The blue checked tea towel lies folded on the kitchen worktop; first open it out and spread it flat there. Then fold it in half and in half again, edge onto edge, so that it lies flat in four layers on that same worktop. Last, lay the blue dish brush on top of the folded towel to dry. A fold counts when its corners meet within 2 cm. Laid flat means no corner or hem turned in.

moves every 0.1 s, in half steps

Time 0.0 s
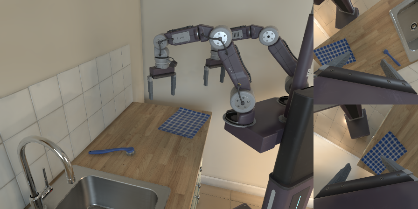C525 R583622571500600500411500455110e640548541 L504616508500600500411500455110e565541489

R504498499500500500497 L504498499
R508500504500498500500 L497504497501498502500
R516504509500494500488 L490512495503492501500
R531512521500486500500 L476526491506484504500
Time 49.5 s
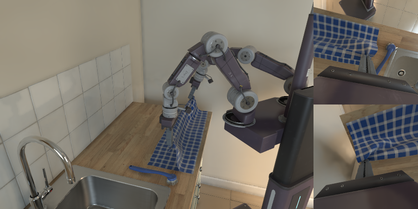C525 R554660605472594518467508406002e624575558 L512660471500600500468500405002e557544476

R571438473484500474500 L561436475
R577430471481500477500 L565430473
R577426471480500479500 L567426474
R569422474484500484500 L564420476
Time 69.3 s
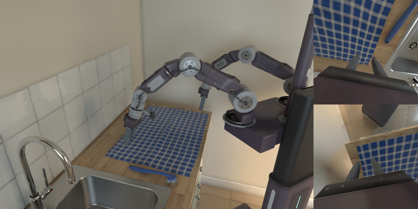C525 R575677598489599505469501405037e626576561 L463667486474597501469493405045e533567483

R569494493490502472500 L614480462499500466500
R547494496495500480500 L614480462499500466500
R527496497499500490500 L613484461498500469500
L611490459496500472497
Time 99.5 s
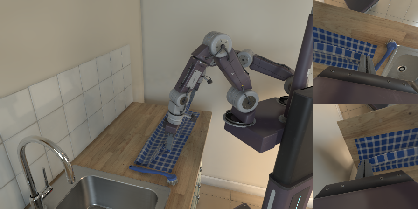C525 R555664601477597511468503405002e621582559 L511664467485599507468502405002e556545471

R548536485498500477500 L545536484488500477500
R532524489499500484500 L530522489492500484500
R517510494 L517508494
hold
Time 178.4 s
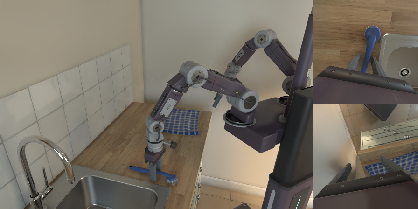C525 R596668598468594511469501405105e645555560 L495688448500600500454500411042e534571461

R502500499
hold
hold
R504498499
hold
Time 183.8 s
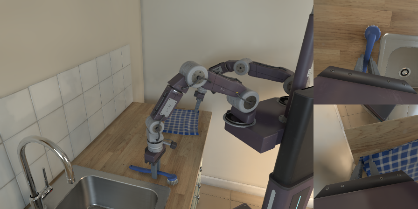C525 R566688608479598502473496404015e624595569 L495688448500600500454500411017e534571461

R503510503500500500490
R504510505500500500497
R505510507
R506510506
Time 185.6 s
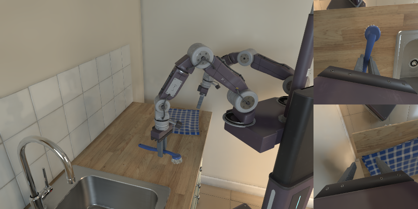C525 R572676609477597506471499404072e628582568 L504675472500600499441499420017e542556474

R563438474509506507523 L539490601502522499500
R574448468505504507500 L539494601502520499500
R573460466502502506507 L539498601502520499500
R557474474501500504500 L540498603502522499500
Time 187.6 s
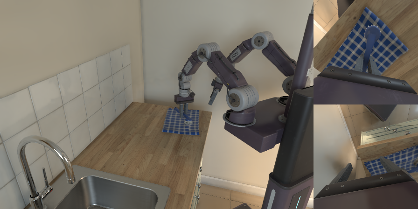C525 R590665602472595510469501405100e641557560 L540679571500600499404500472017e563565531

L510516522502500499500
L505508509
hold
hold
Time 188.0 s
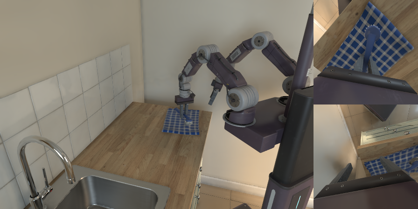C525 R590665602472595510469501405100e641557560 L540681573500600500404500472017e563568533

hold
L502498499
L502500499
L502504499
L502510499
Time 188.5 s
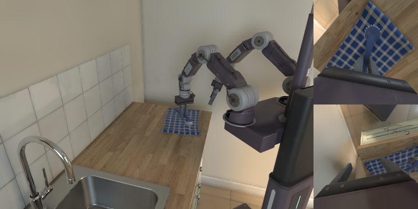C525 R590665602472595510469501405100e641557560 L540682573500600500404500472017e563568533

L501518497
L501520497
L502518499
L502512499
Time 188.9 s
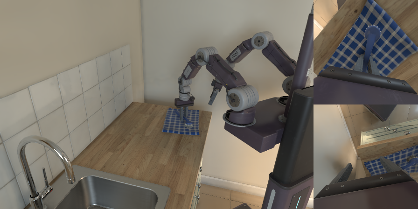C525 R590665602472595510469501405100e641557560 L540686573500600500404500472017e562571535

L502506499
L501502497
L502500499
hold
hold
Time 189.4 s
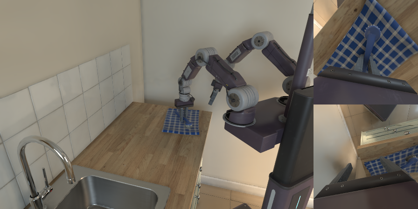C525 R590665602472595510469501405100e641557560 L540687573500600500404500472017e562572535

L501498497
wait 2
L502498499500500500510
hold
L502498499500500500510
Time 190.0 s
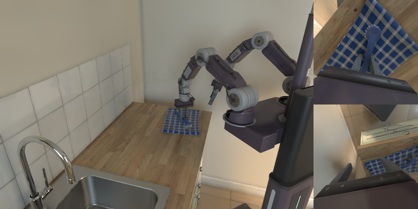C525 R590665602472595510469501405100e641557560 L540687573500600500404500472027e562572535

L501496497
L501492497500500500514
L503472497
L503450497500500500510
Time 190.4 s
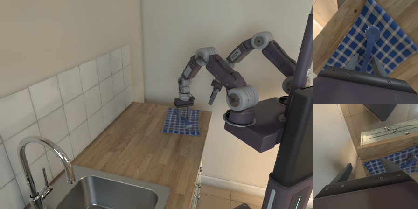C525 R590665602472595510469501405100e641557560 L540686573500600500404500472049e562570534

L501428491
L500418481500498500508
L494424458500492500500
L490438434500488500507
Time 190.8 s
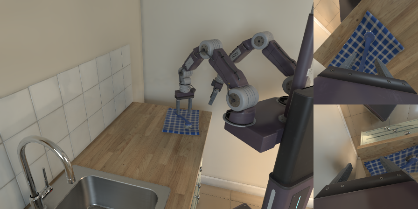C525 R590665602472595510469501405100e641557560 L540669568500600500405500469067e565559527

L487450414500486500500
L486456405497484499507
L485460402497482499500
L485462402498484501507
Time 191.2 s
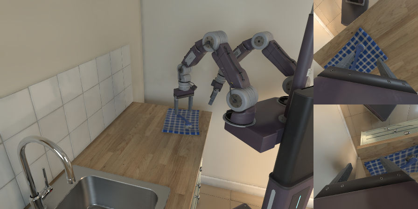C525 R590665602472595510469501405100e641557560 L536660550501600501409501459081e566548513

L485462403498484501500
L486464412498484501500
L492472433498488501500
L495482455497494499500
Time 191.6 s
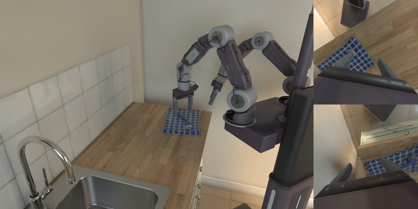C525 R590665601472595510469501405100e641557560 L533653532500600501414501450088e569541501

L497492478497496499500
L500498494498498501503
hold
hold
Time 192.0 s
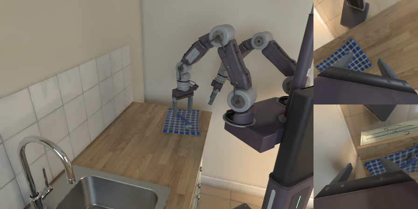C525 R589665602472595510469501405100e641557560 L533652530500600500415501448088e570541499

hold
hold
hold
hold
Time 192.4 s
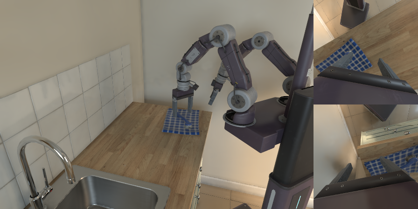C525 R590665602472595510469501405100e641557560 L533652530500600500415500448091e570541499

L502498499
hold
hold
hold
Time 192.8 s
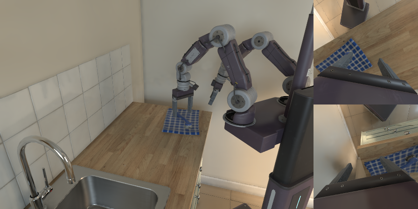C525 R589665602472595510469501405100e641557560 L533652530500600500415500448091e570541500

done
